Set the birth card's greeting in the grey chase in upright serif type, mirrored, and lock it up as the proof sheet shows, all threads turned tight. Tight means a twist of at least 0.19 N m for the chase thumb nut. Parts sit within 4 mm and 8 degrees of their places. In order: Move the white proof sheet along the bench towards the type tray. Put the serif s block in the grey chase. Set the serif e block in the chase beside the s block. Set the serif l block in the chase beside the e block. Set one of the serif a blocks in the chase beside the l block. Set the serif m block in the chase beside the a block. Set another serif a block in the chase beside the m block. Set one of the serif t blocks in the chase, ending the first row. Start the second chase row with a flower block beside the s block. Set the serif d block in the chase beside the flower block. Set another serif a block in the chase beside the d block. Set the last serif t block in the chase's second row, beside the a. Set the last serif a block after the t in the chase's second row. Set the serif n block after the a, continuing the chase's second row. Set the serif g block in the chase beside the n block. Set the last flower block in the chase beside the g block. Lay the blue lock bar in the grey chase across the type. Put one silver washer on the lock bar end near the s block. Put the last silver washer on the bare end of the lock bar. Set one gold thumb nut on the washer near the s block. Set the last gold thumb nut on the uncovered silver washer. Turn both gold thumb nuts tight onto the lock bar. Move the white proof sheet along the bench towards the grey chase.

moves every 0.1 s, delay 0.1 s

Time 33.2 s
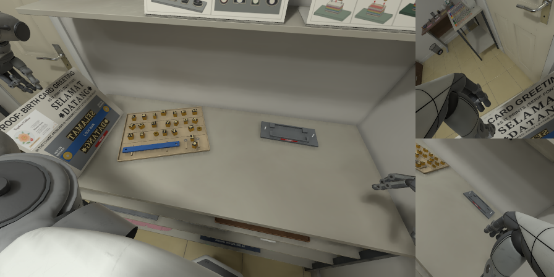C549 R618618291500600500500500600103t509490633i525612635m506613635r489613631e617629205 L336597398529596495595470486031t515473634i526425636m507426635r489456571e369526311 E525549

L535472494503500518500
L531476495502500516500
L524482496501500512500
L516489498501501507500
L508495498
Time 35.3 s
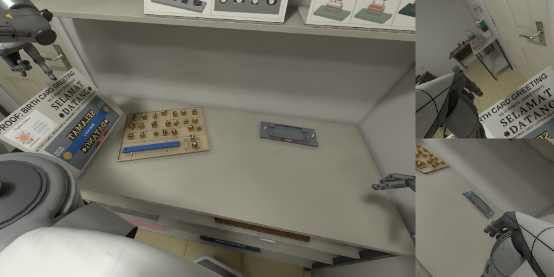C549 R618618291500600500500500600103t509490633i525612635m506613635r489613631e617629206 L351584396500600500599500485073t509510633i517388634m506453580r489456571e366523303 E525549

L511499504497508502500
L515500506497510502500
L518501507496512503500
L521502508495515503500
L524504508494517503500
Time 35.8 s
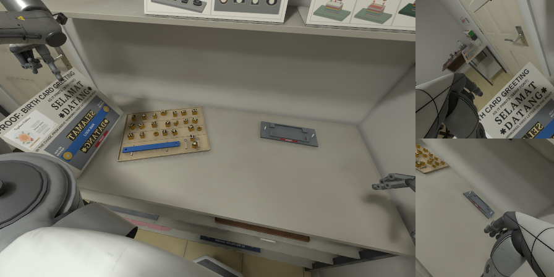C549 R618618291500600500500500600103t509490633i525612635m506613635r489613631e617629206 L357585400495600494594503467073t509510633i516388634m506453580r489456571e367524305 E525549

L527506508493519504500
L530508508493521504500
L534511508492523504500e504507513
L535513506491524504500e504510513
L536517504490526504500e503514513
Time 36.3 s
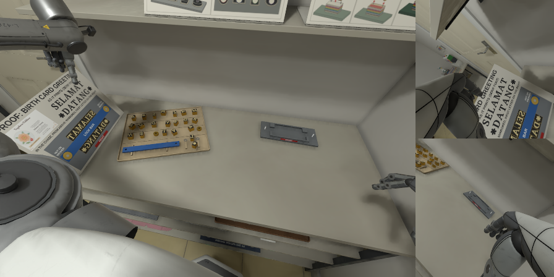C549 R618617291500600500500500600103t509490633i525612635m506613635r489613631e617629206 L372590404483597484575502434073t509510633i516388634m506453580r489456571e369525311 E525549

L537518503490527504500e502515511
L537521500490527504500e502517511
L537521497491528503500e501517509
L536523494491529503500e499521507
L534523492491529503500e497524504
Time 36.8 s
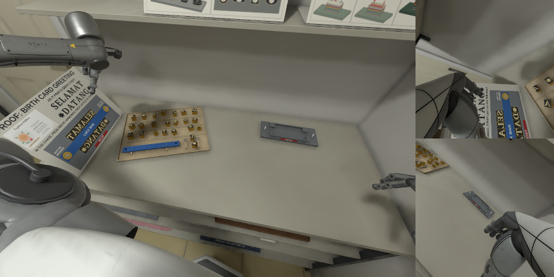C549 R618617291500600500500500600103t509490633i525612635m506613635r489613631e617629206 L391600405466592479533491406073t509510633i516388634m506453580r489456571e370533316 E525549

L531523489492529503500e497527503
L528521487493528503500e495526499
L524518486494527503500e494524496
L520515484495526503500e493526493
L516513483496525503500e492527490
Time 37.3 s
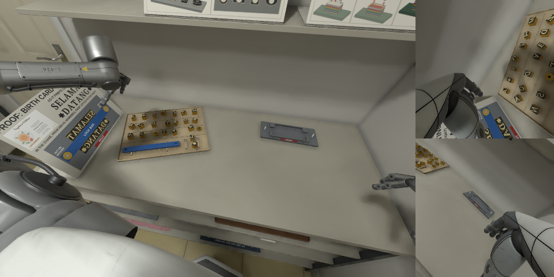C549 R618617291500600500500500600103t509490633i525612635m506613635r489613631e617629206 L406612400451586489483478404073t509510633i516388634m506453580r489456571e368545316 E525549

L514514481497522500500e489532486
L517517477495516492500e489541481
L517519472493510485500e490550477
L511517471493505482500e491551472
L502511471494502482500e492546467
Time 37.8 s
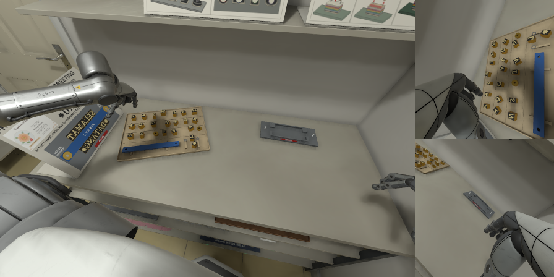C549 R618617291500600500500500600103t509490633i525612635m506613635r489613631e617629206 L415621389460592497451476416073t509510633i516388634m506453580r489456571e362564307 E525549

L493506470496500483500e492541460
L485502470498499485500e494537457
L478500470499497487500e495530455
L473497471499496489500e496522456
L470495471500496491500e497517456
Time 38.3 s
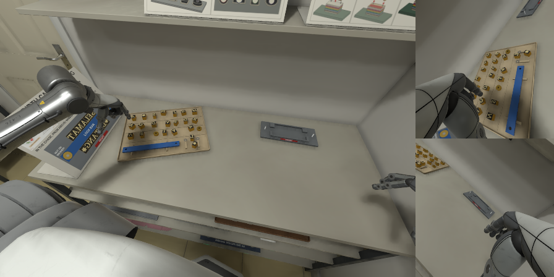C549 R618617292500600500500500600103t509490633i525612635m506613635r489613631e617629206 L409624373487599493447488416073t509510633i516388634m506453580r489456571e358585284 E525549

L469493471501495493500e499514457
L469492472502495495500
L470491473502495496500
L472491475502496497500
L475491477502496498500
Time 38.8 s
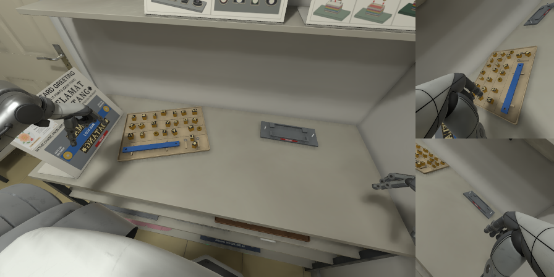C549 R618617292500600500500500600103t509490633i525612635m506613635r489613631e617629207 L392620359499600497453497412073t509510633i516388634m506453580r489456571e357592260 E525549

L479492480501496499500
L483494484501497500500
L488495488
L493496492500499500500
L497498495500499500500
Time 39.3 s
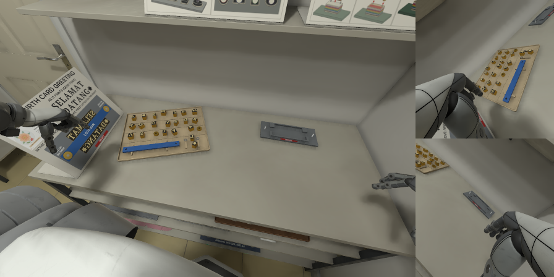C549 R618617292500600500500500600103t509490633i525612635m506613635r489613631e617629207 L383617351500600500457500410073t509510633i516388634m506453580r489456571e358593247 E525549

hold
L500499499
hold
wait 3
L502499498
hold
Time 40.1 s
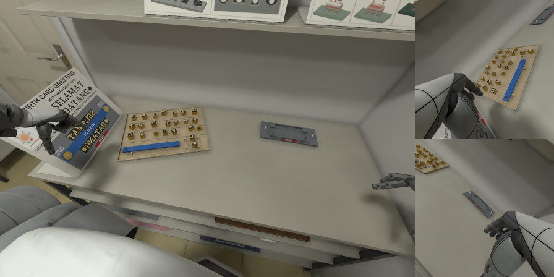C549 R618617292500600500500500600103t509490633i525612635m506613635r489613631e617629207 L382617350500600500458500409073t509510633i516388634m506453580r489456571e358593246 E525549

hold
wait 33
B500500497
B498500489
B496500478
B495501466
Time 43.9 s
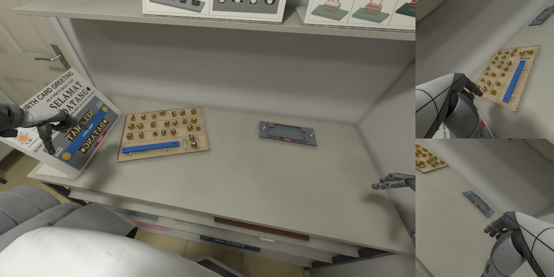C549 R618617292500600500500500600103t509490633i525612635m506613635r489613631e617629206 L383617350500600500458500409073t509510633i516388634m506453580r489456571e359593246 E525549

B493501455
B491501444
B490501436
B490502429
B489502425
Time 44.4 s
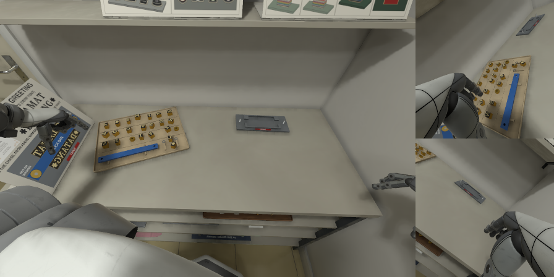C549 R618617292500600500500500600103t509490633i525612635m506613635r489613631e617629207 L383617350500600500458500409073t509510633i516388634m506453580r489456571e359593246 E525549

B488502422
B488502421
B488502421
B488502424
B489501430
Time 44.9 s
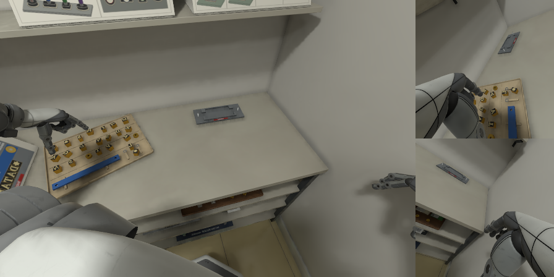C549 R618617292500600500500500600103t509490633i525612635m506613635r489613631e617629207 L383617350500600500458500409073t509510633i516388634m506453580r489456571e358593246 E525549

B491501437
B492501446
B493501455
B495501466
B496501478
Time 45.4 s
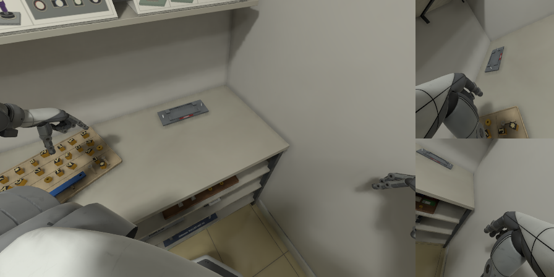C549 R618618292500600500500500600103t509490633i525612635m506613635r489613631e617629207 L383617350500600500458500409073t509510633i516388634m506453580r489456571e358593246 E525549

B498500490
hold
hold
hold
hold
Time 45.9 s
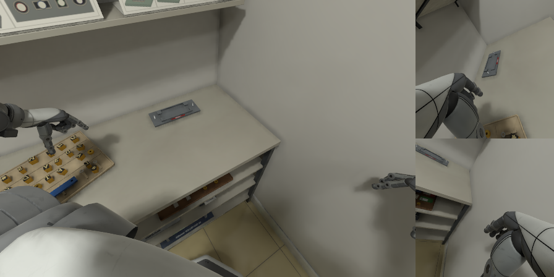C549 R618617292500600500500500600103t509490633i525612635m506613635r489613631e617629207 L383617350500600500458500409073t509510633i516388634m506453580r489456571e358593246 E525549

hold
hold
R500500499 L500500499
R500505499e500505500 L500504499e500505500
R500512499e500513500 L500512499e500513500
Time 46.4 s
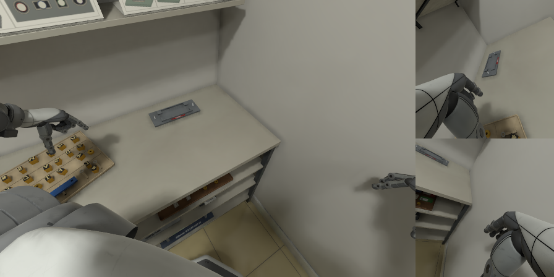C549 R618618292500600500500500600103t509490633i525612635m506613635r489613631e617629207 L383617350500600500458500409073t509510633i516388634m506453580r489456571e359593246 E525549

R500520498e499520499 L500519498e500520500
R501525498e498523497 L500524498e501523499
R501525499e498523498 L501524499e501523499
R500523499e499522499 L501522499e501522500
R500520499e500521500 L500520499e500521500
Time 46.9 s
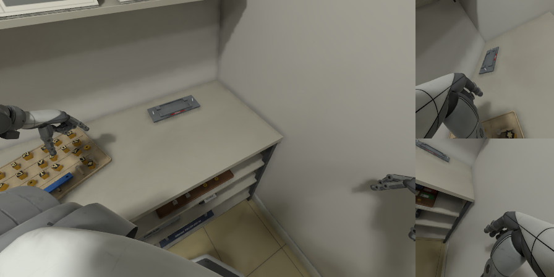C549 R618619292500600500500500600103t509490633i525612635m506613635r489613631e616630206 L383618350500600500458500409073t509510633i516388634m506453580r489456571e359593246 E525549

R500519498e500521500 L500520498e500521500
R500520498e500521500 L500520498e500521500
R500520499e500521500 L500520498e500521500
R500518499e501519501 L500517499e499519501
R501512499e504517504 L500512499e498516502
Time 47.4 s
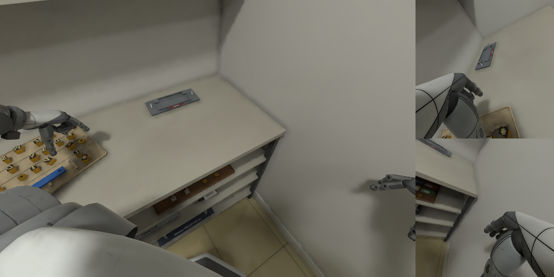C549 R618619292500600500500500600103t509490633i525612635m506613635r489613631e616630206 L383619350500600500458500409073t509510633i516388634m506453580r489456571e359594246 E525549

R501505499
hold
hold
hold
hold
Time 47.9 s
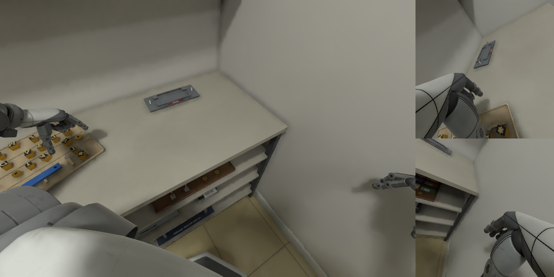C549 R618617292500600500500500600103t509490633i525612635m506613635r489613631e617629207 L382617350500600500458500409073t509510633i516388634m506453580r489456571e358593246 E525549

R500500499
hold
E514496
E541490
E571483
E588479
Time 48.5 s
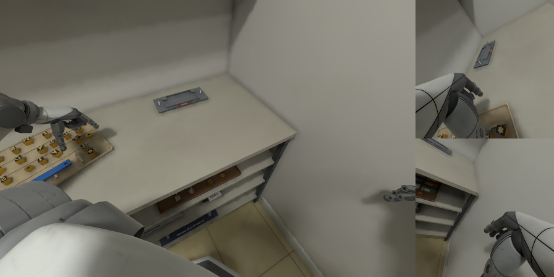C548 R623618281500600500509500600103t509490633i525612635m506613635r489613631e614630196 L393617360500600500450500413073t509510633i516388634m506453580r489456571e360593258 E530548

E584480
E558486
hold
hold
hold
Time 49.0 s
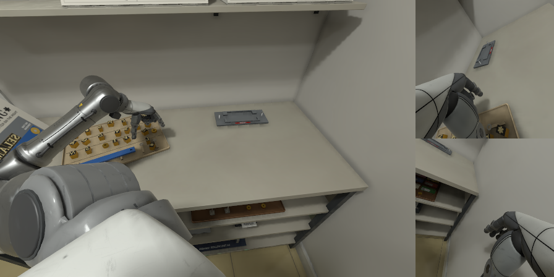C543 R632619236500600500542500591103t509490633i525612635m506613635r489613631e595631159 L441619387500600500424500435073t509510633i516388634m506453580r489456571e376595302 E550543

hold
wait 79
L492497502500496500500t501494501i500508501
L482496507500491500500t502490501i500511501
L471499511500485500500t502488501i500512501
L462503515500480500500t502489500i500510500
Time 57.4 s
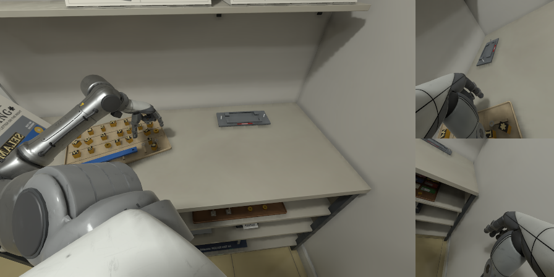C543 R632619235500600500542500591103t509490633i525612635m506613635r489613631e595631159 L439618389500600500428500431064t510505634i517396635m506453580r489456571e377594302 E550543

L456506518501477500500t502490500i500511500
L453506520501476500500t502490500i500511500
L452506520500475501500t502489500i500511500
L451506520500474501500t502489500i500511500
L452506520501475501500t502490500i500511500
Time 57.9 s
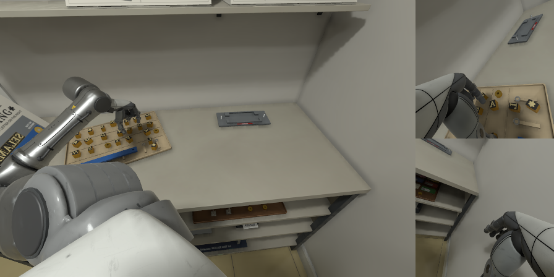C543 R632619235500600500542500591103t509490633i525612635m506613635r489613631e595631159 L416621399501600499461500408039t512488634i517413635m506453580r489456571e377597298 E550543

L452506520501475501500t501492500i499505500
L452506520501475501500t501493500i499505500
L452506520501475502500t499500500i500505499
L452506521500474502500t501486497i503521495m500500498r500500498
L453506520500475501500t500501500i500502500m501500500r500501500
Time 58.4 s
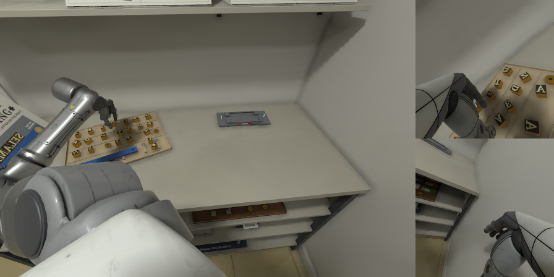C543 R632619235500600500542500591103t509490633i525612635m506613635r489613631e595631159 L391625410501600500506500400021t514476634i516423635m506453580r489456571e379600302 E550543

L457508518501477501500t500501500m500500501r500500501
L463510515501480502500t499503501
L476514510501487502500
L488516504501493502500
L496510500
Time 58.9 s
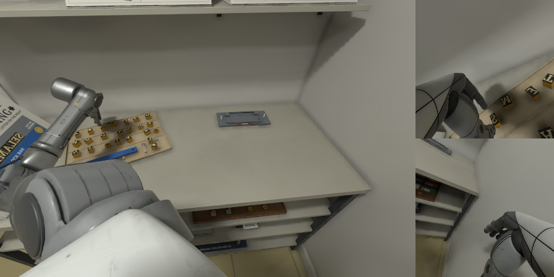C543 R632619235500600500542500591103t509490633i525612635m506613635r489613631e595631159 L371630419501600500542499409018t515474634i516426635m506453581r489456572e383601311 E550543

L499503499
L500499499500500500500
L500499499
hold
hold
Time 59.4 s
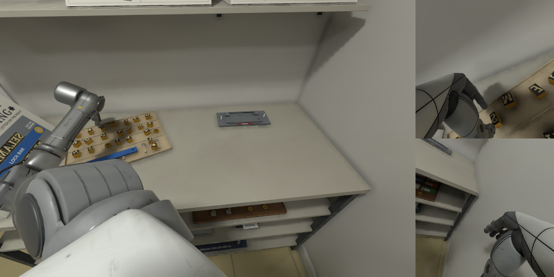C543 R632619235500600500542500591103t509490633i525612635m506613635r489613631e595631159 L370633420500600500544500410017t515473634i516426635m506453581r489456572e384603311 E550543

hold
L500498499
hold
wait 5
L502505499
L502512499
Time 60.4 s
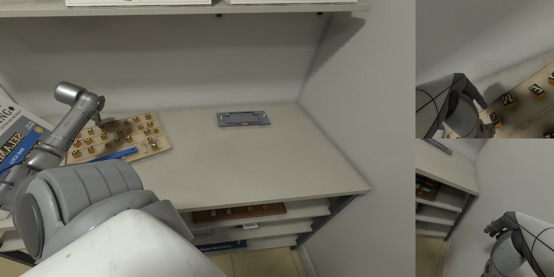C543 R632619235500600500542500591103t509490633i525612635m506613635r489613631e595631159 L370633420500600500544500410017t515473634i516426635m506453581r489456572e384602311 E550543

L501514499
L501510499
L501506499
hold
L500500499
